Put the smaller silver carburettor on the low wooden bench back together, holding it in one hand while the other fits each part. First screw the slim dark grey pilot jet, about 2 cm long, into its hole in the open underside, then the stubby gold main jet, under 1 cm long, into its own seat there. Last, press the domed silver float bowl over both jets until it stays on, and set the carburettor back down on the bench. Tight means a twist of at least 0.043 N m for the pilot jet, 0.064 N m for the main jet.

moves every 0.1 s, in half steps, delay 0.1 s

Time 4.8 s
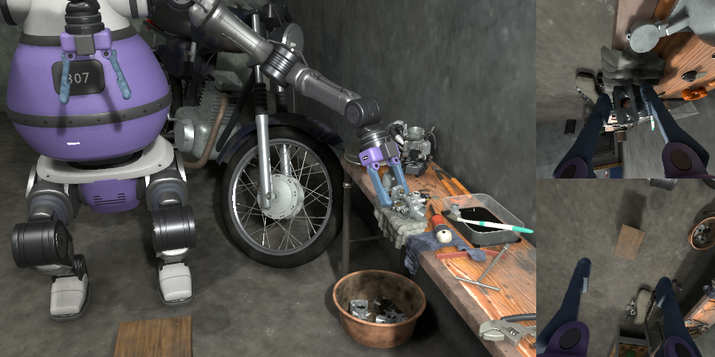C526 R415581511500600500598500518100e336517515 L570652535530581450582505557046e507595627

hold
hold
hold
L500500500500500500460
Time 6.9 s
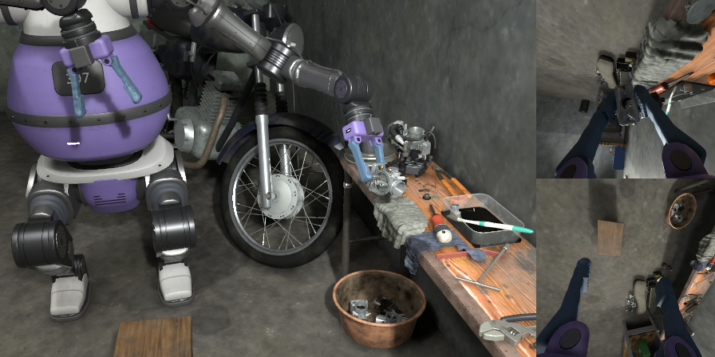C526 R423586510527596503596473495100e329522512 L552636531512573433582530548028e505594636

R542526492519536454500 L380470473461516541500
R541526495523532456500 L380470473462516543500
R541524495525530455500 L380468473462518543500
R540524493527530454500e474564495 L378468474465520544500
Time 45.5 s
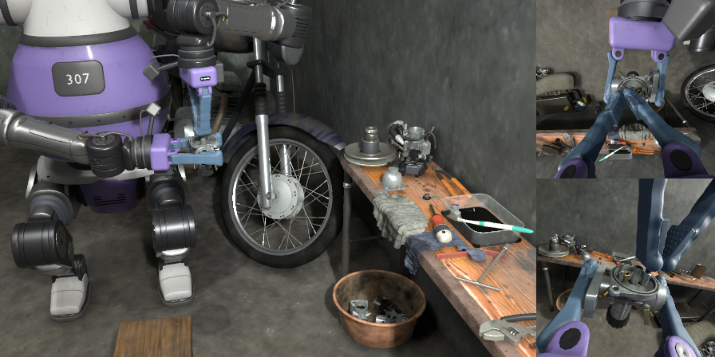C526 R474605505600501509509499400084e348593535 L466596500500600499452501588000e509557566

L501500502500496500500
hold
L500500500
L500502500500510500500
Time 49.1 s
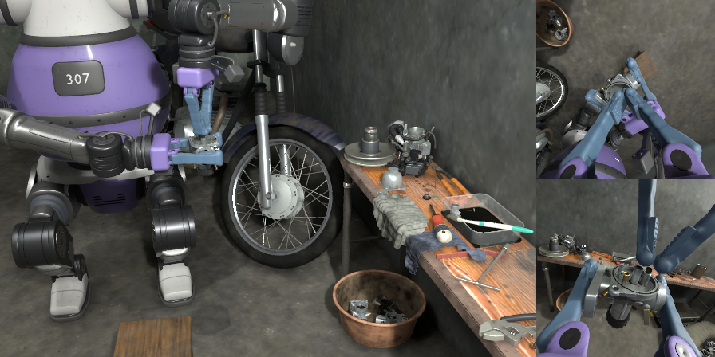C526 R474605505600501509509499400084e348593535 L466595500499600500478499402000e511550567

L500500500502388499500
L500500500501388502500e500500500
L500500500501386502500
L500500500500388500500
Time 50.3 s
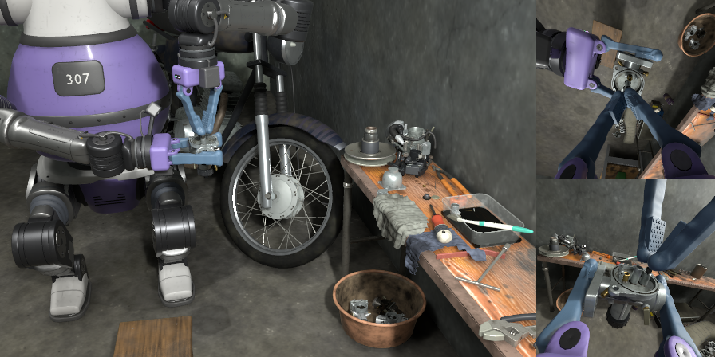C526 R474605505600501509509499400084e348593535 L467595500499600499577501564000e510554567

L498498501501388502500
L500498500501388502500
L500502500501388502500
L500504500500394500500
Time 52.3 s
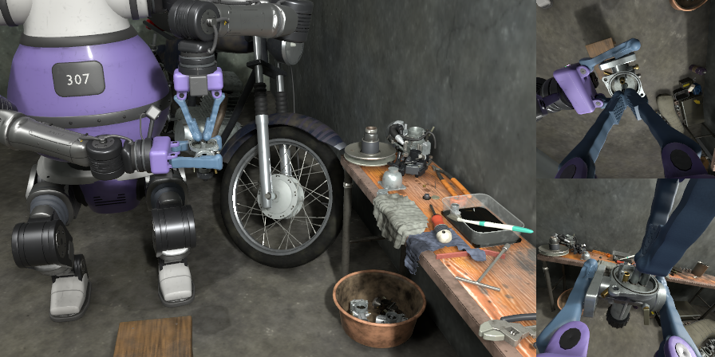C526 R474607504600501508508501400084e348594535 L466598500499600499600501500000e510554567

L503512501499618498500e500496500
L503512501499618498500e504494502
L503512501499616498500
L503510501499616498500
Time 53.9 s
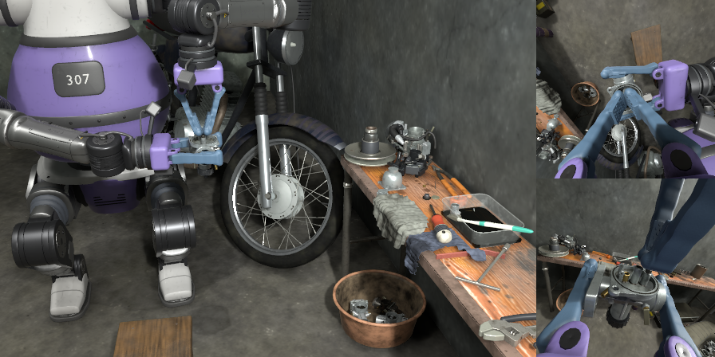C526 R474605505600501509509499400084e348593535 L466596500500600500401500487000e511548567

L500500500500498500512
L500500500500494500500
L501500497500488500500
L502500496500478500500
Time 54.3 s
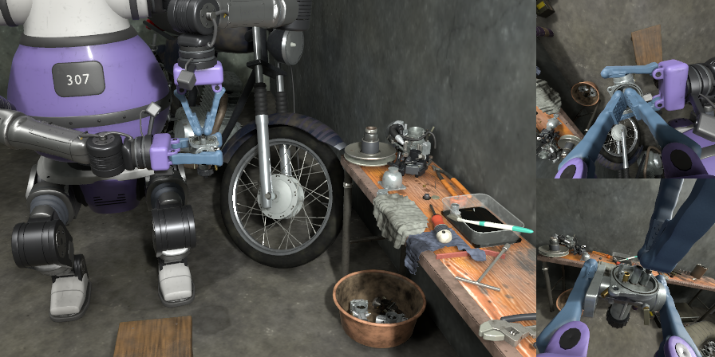C526 R474605505600501509509499400084e348593535 L466596500500600500401500486000e511548567

L502502496500470500497
L501504495500468500500
L501504495500468500500
L502504496500476500500
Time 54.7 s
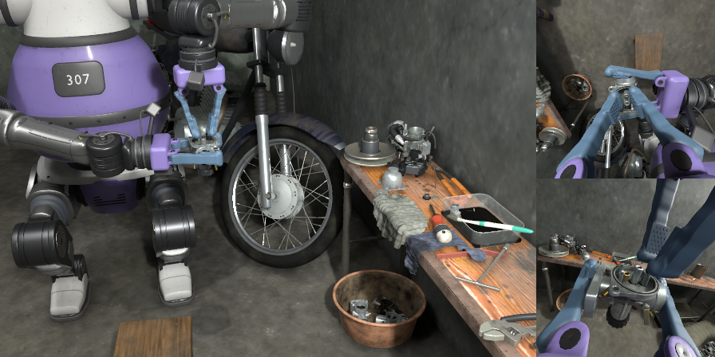C526 R474605505600501509509499400084e348593535 L467596499500600500406500466012e510549566

L501504497500486500500
L499508498
L500512500
L500514500
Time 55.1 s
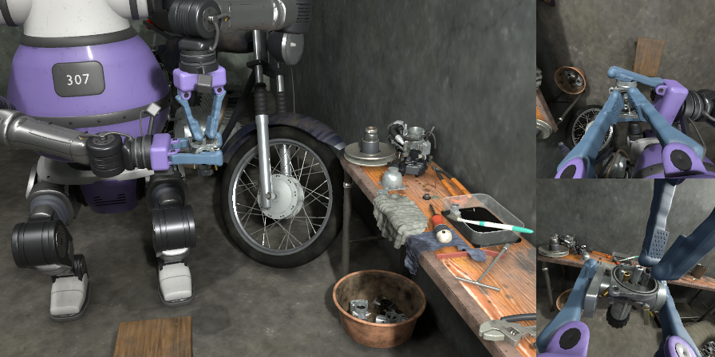C526 R474605505600501509509499400084e348593535 L467597498500600500411500454008e510549566

L500512500
hold
hold
hold
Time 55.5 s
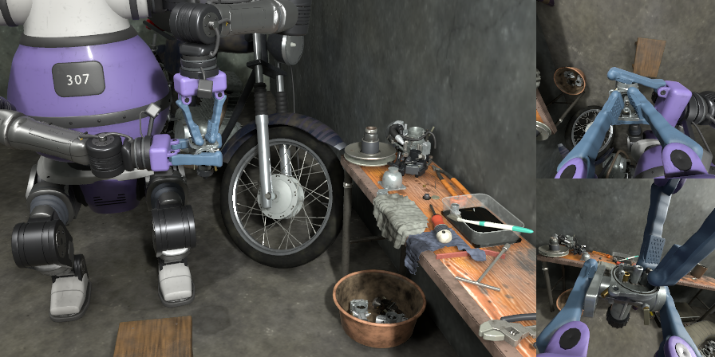C526 R474606505600500509509500400084e348594535 L467599498500600500411499454008e510550566

L501504502500500500495
hold
hold
hold
hold
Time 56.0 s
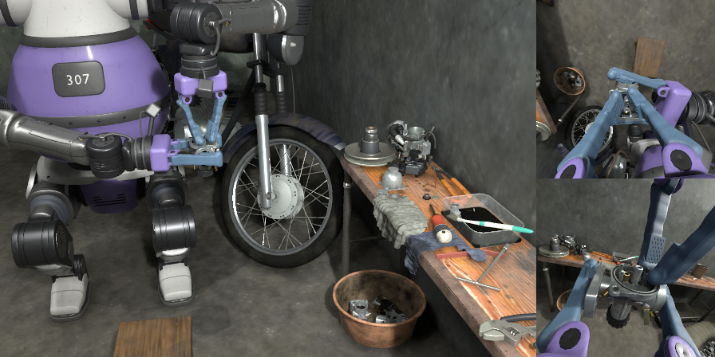C526 R474606505600500509509500400084e348594535 L467599498499600500411499454007e510550566

hold
L498510501500504500500
L498514501500508500500
L498516501500514500500
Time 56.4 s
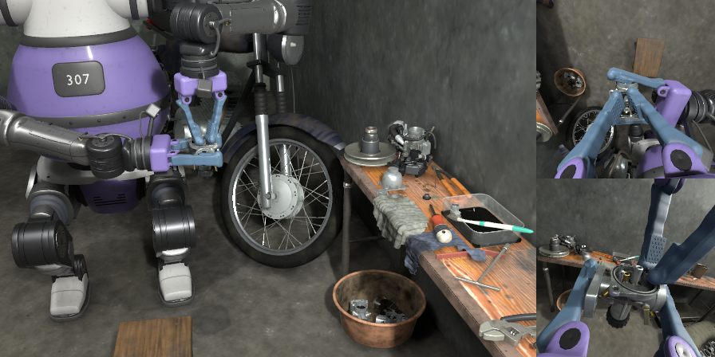C526 R474606505600500509509500400084e348594535 L467599498499600499410499456006e510550566

L498516501500522500500
L498514501500528500500
L498514501502532499500
L499516503501536497500
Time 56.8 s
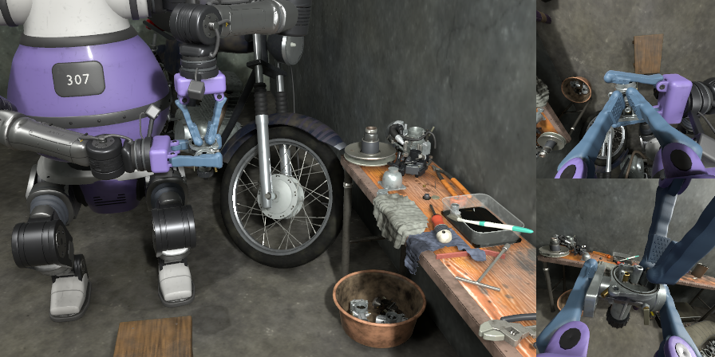C526 R474606505600500509509500400084e348594535 L467599498499600499404499473004e510550566

L498516504499536498500
L498516504500536500500
L498516504502536499500
L499518503502532499500
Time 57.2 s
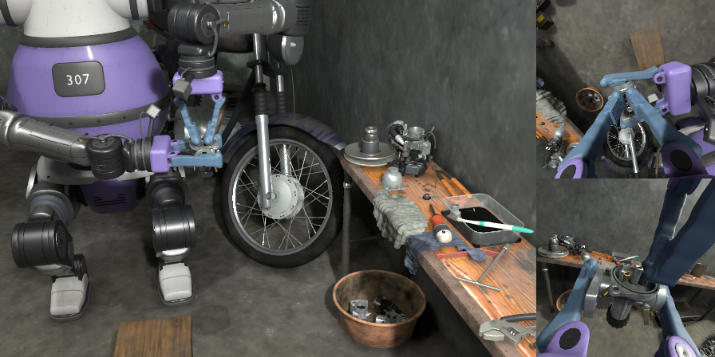C526 R474606505600500508508500400084e348594536 L466599498499600499400499500004e510550566

L499518503500528500500e501498502
L499518503500520500500
L500518504500512500500
hold
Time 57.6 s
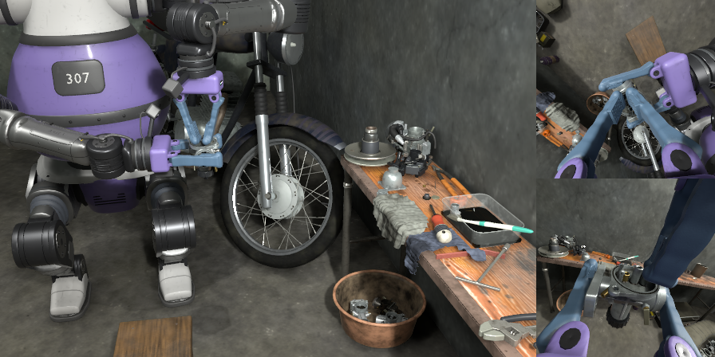C526 R474606505600500508508500400084e348594536 L466599498500600499401500516004e510549565

hold
L499514503503502501506
L499510503
L499504503502494499500
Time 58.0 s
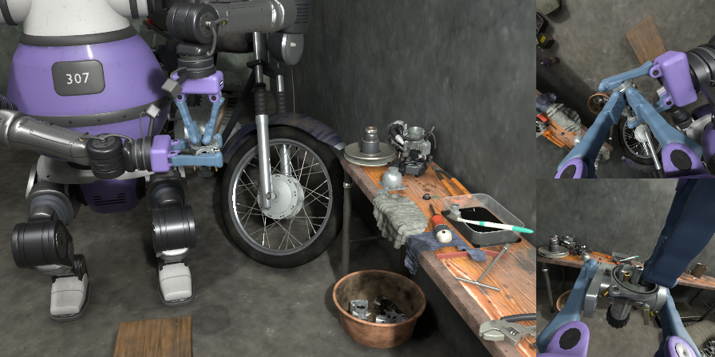C526 R474606505600500508508501400084e348594536 L466599498500600500402500518004e510549565

L502500503502482499500
L501500502502462499500
L502500503501444502505
L502500503501436502505
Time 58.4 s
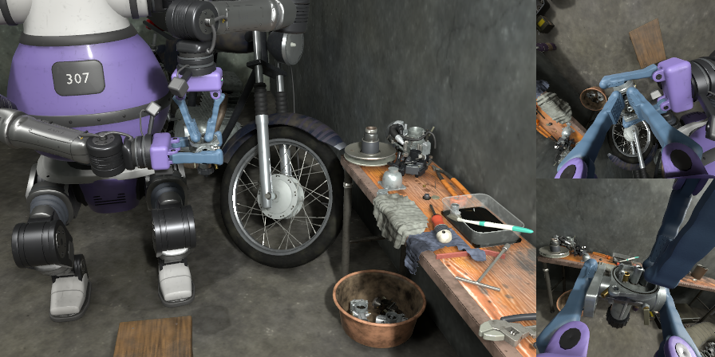C526 R474604505600500509509499400084e348593535 L466598498500600501400500497012e509549565

L504494500500438500496
L502498499500454500500
L503502501500472500500
L503506501500486500500
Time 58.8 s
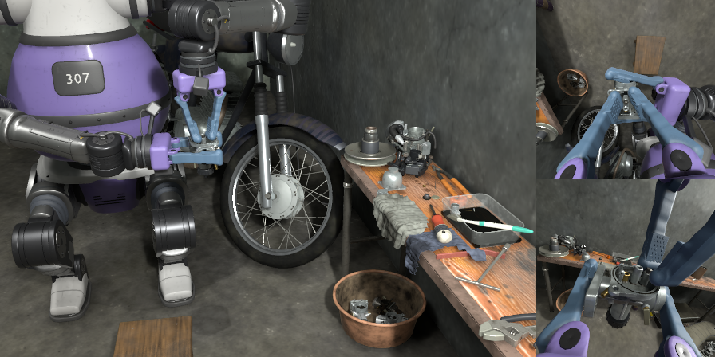C526 R474605505600500509509499400084e348593535 L467598498499600501409500458011e510550565

L500510500
L500512500
L498512501
L500510500
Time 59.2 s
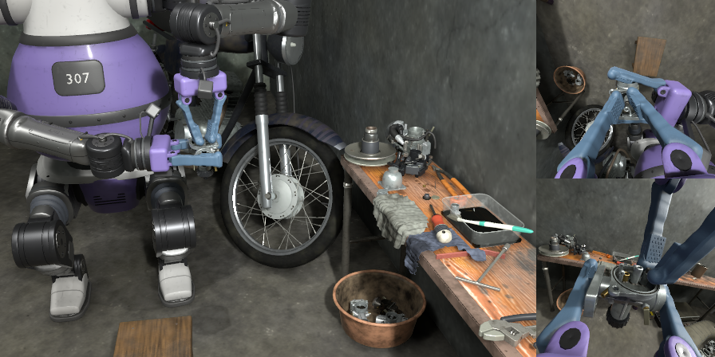C526 R474606505600501509509500400084e348593535 L467599498499600501411500454007e510551566

hold
hold
L500510500501502497495
hold
L500510500500500500500
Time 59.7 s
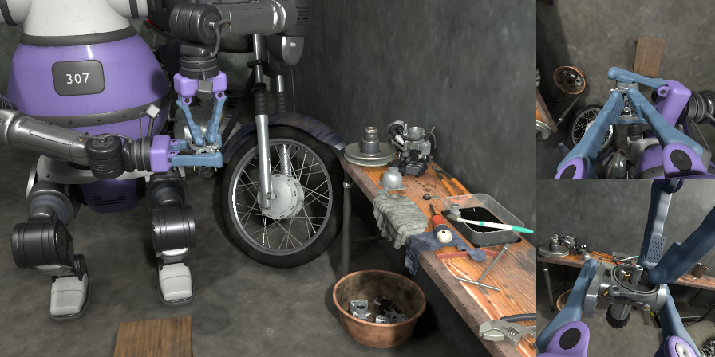C526 R474606505600500508508500400084e348593536 L467599498500600501411500455007e510551566

hold
hold
hold
hold
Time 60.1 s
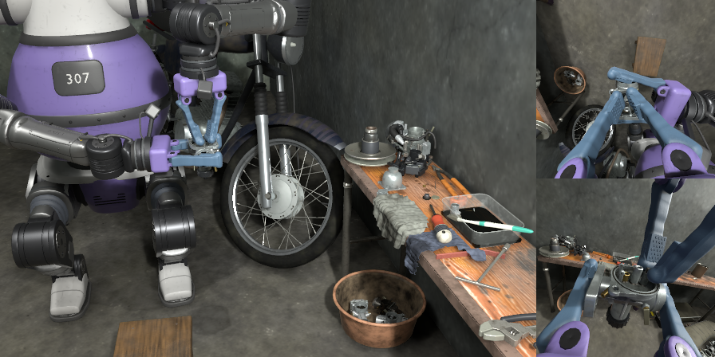C526 R474606505600500509509500400084e348593536 L467599498499600501411500455005e510551566

hold
L498516501499504498500
L498522501499508498500
L498522501502514499500
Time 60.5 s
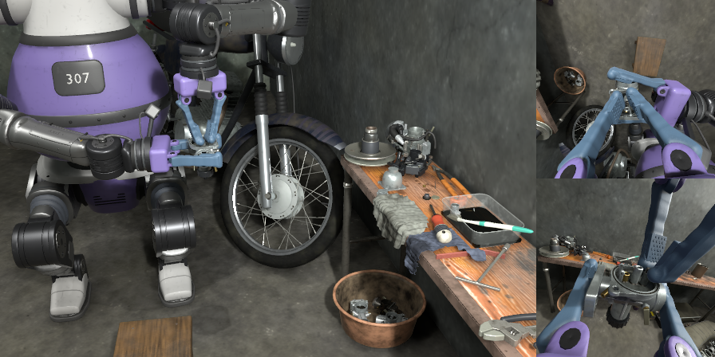C526 R474606505600500509509501400084e348594536 L467599498499600501411500455005e510551566

L501522502502522499500
L499522503500530500500e499502498
L499520503500534500500e499500498
L498520501501536497500e501500502
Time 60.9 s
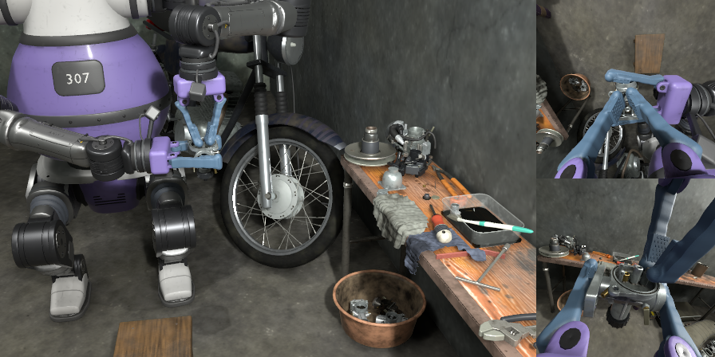C526 R474607505600500508508501400084e348594536 L467600498499600501406500467004e510550565

L499522503501538497500
L498522504500538500500
L498522504501538502500
L498524504502534499500
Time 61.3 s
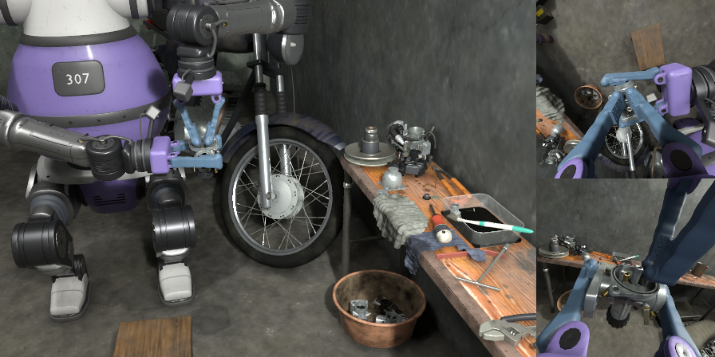C526 R474607505600500508508501400084e348594536 L466600498500600500400500496004e509549565

L499524503502528499500
L500522504500520500500
L502522503500514500500
hold
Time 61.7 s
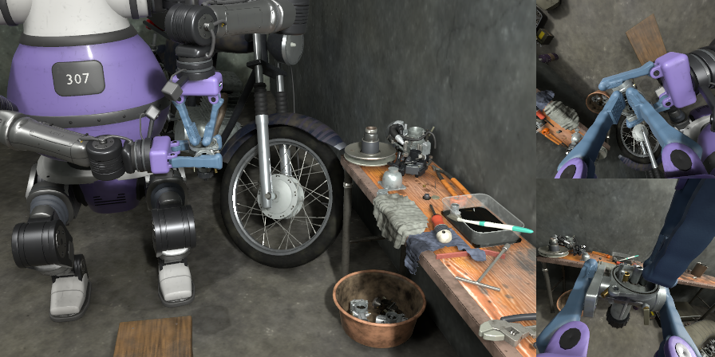C526 R474607505600500508508501400084e348594536 L466600498500600500401500516004e509549565

hold
L500524504
hold
L502524503501502502510
L502518503501502502506
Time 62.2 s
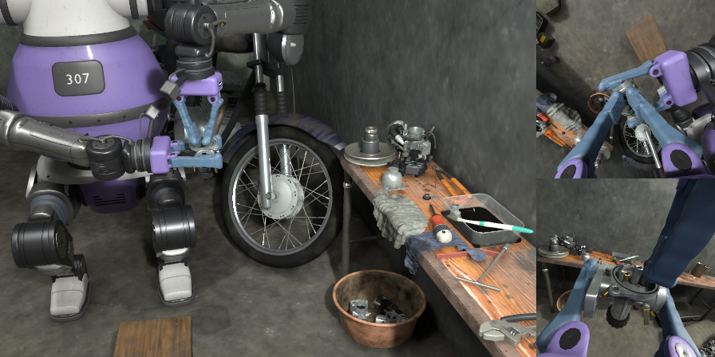C526 R474607505600500508508501400084e348594536 L466600498500600500402500518004e509549565

L502512503
L501502502499494498500
L499498503500486500500
L501498502501474502500
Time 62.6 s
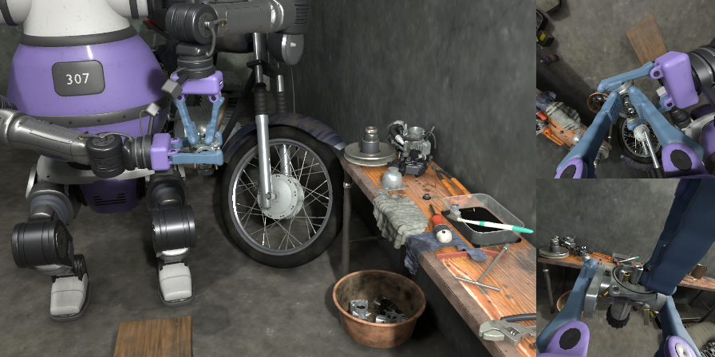C526 R474605505600499509509500400084e348593535 L466599498500600500401500515012e509549565

L503500501502462499500
L503502501502454499500
L503502501500456500500
L503504501500468500500
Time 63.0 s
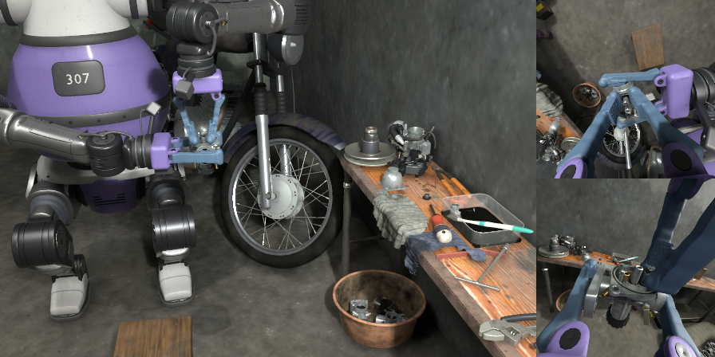C526 R474605505600500509509499400084e348593535 L466599498500600501401500485012e509550565

L502504499500480500500
hold
L500502500500498500500
hold
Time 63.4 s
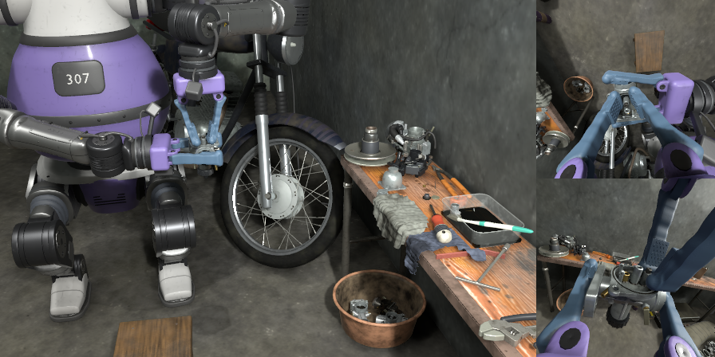C526 R474605505600500509509500400084e348593535 L467599498500600501404500472012e509550565

hold
L501498502
L501496502
L503496501
L503496501
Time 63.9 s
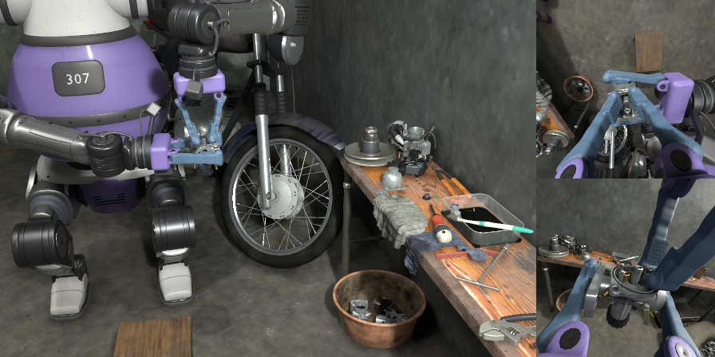C526 R474605505600501509509499400084e348593535 L467599498500600501404500472012e509550565

L500496500
hold
hold
hold
L500500500500500500488
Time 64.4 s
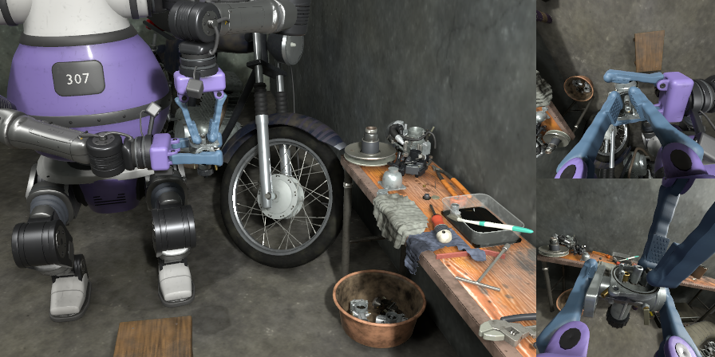C526 R474605505600501509509499400084e348593535 L467598498500600501404500472012e510550565

hold
hold
hold
hold
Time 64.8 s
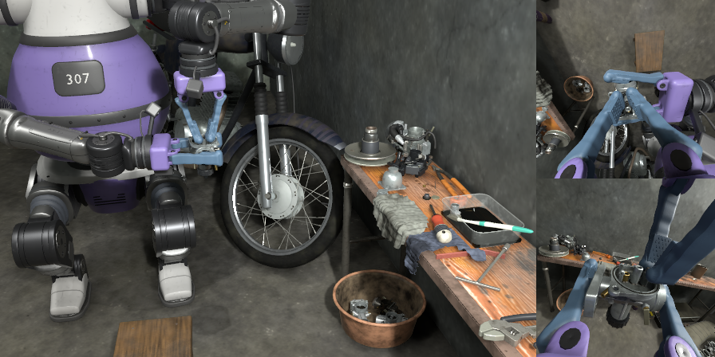C526 R474605505600501509509499400084e348593535 L467598498500600501404500473005e510550565

hold
hold
hold
L501506502500502500500
L500512500497506499500
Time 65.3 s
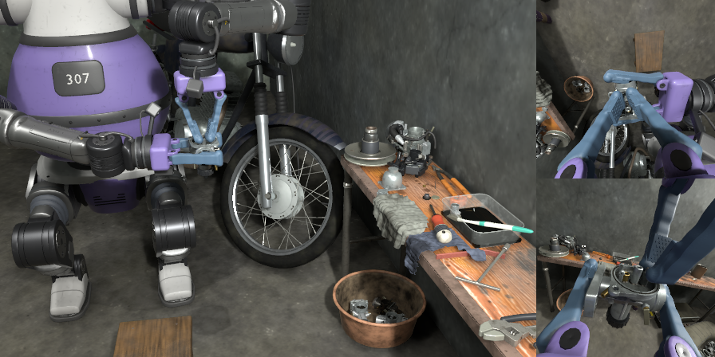C526 R474605505600501509509500400084e348593535 L467598498500600501404500473005e510550565

L500514500497514499500e501500502
L499514503500524500500e501498502
L499512503500532500500e500502500
L498512501500538500500e500504500
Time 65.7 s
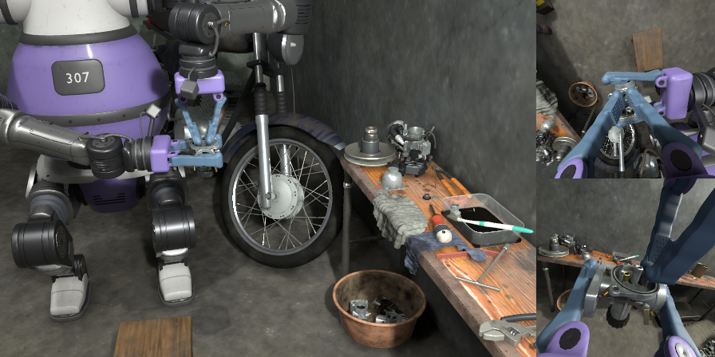C526 R474606505600501508508500400084e348593536 L467599498499600500402499483004e510550566

L498512501500536500500e500502500
L499512503500532500500
L499512503500524500500
L501514502500514500500
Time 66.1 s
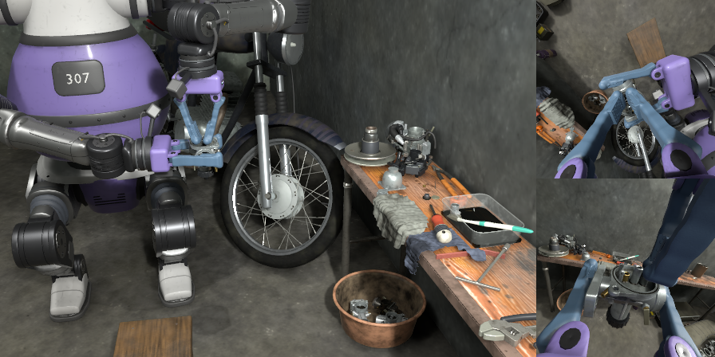C526 R474606505600501508508500400084e348593536 L466599498499600499401500511004e510549566

L501514502500508500500
hold
hold
L502514503500506500500
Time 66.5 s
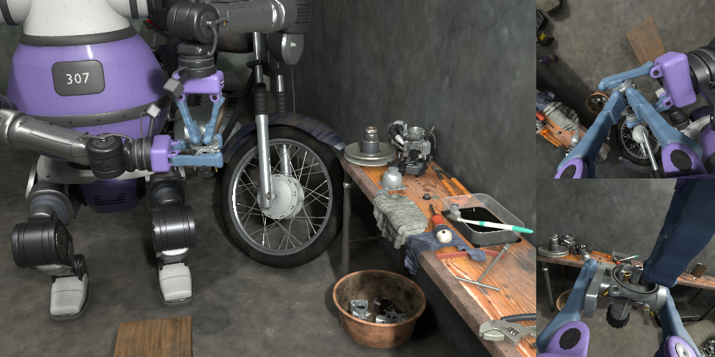C526 R474606505600500508508500400084e348593536 L466599498499600499401500515004e510549566

L502514503500510500500
L499514503502516499500
L499516503502522499500
L499516503500520500500
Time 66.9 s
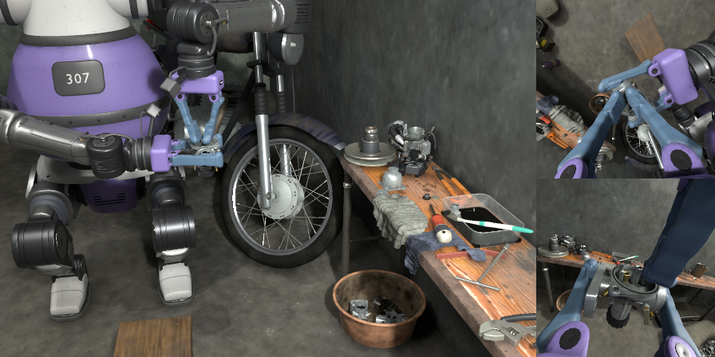C526 R474606505600500508508500400084e348593536 L466599498500600500403500524004e510549565

L502514503500514500500
L501514502500508500500
hold
hold
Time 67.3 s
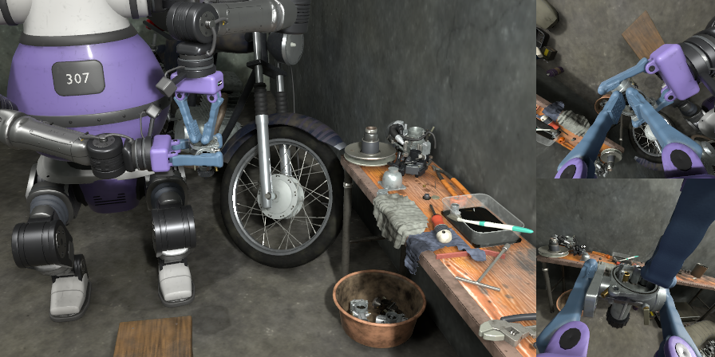C526 R474606505600500508508500400084e348594536 L466599498499600499405500531004e510549565

L502512503500502500510
L502510503500502500506
L501506502
L500498500
L498490501
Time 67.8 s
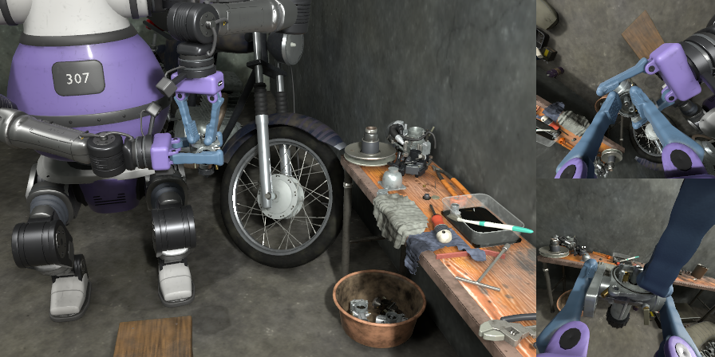C526 R475605505600500509509500400084e348593535 L466599498499600499405500532016e510549566

L501480502500500500504
L513470506501494497500
L526470513500488496500
L549488525500478493500
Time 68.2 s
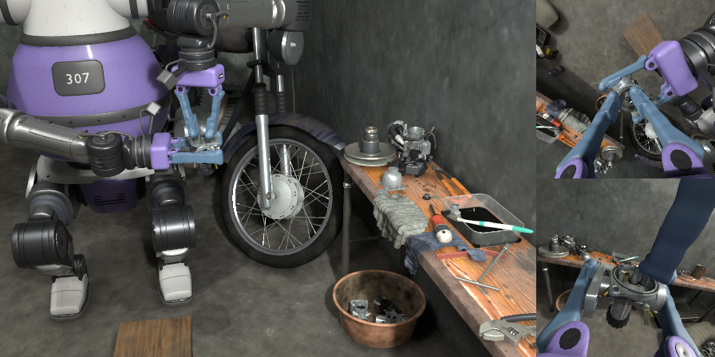C526 R474605505600500509509499400084e348593535 L467595499500600500405500530016e510548566

L575512537501468490500
L595528547499462487500e539496563
L605536552497456483500
L607536553495454484500
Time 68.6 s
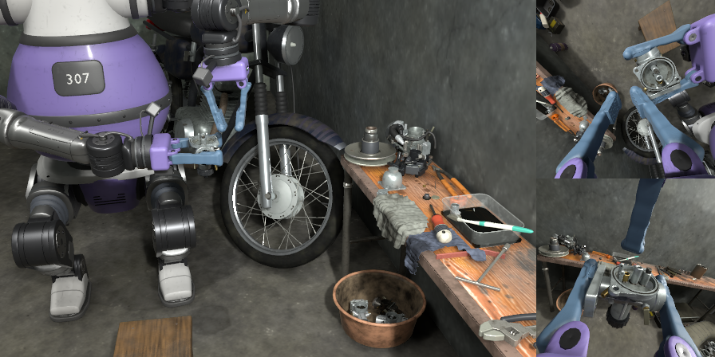C526 R474605505600501509509499400084e348593535 L483596507508600500401508508016e517547576

L608538555494454485500
L608538555493454483500
L608536555493454483500
L607536553490454483500
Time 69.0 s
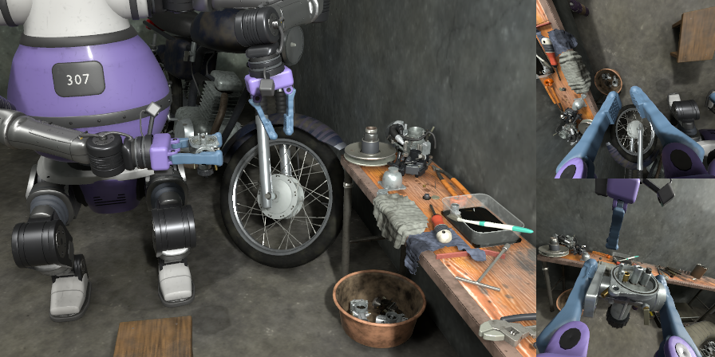C526 R474605505600501509509499400084e348593535 L507605519520598500406519472016e524548594

L607536553488456484500
L608536555487456482500
L608536555487456482500
L607536553485456483500
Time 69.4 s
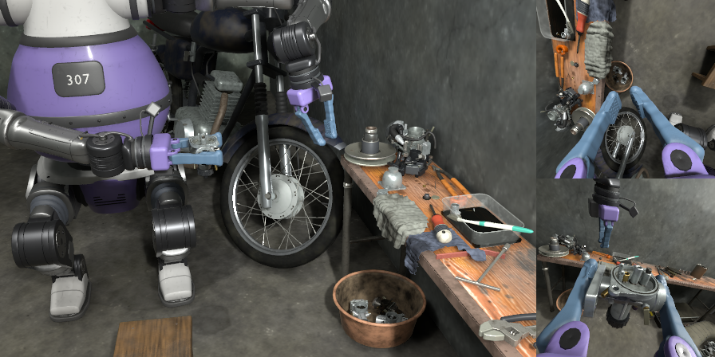C526 R474605505600501509509499400084e348593535 L531613531532595501425526440016e527548609

L609536552483458482500
L607536553480458482500
L607536553478458483500
L608536555478460483500
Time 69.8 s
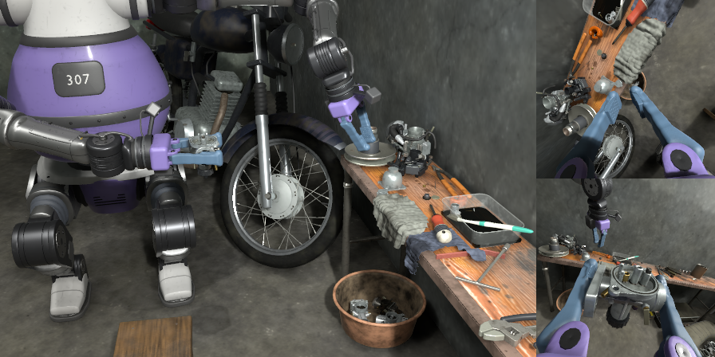C526 R474605505600501509509499400084e348593535 L555621543544590502453525416016e527547618

L608536555478460483500
L606536554477460484500
L601538550477464484500
L587540542479470484500
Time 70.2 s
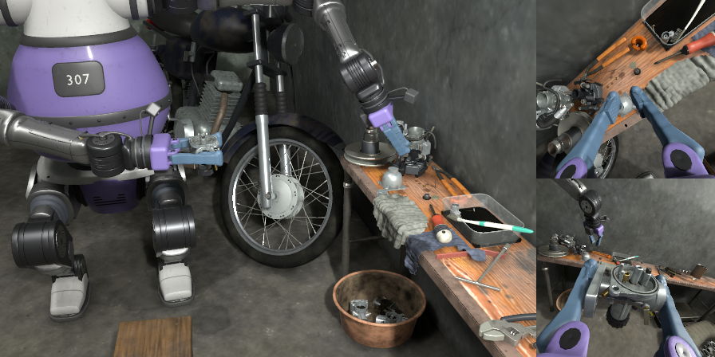C526 R474605505600501509509499400084e348593535 L579630556554584503485513402016e527547622

L565546532484476489500e500512477
L540552521489486493500
L520556507493494495500
L505556501
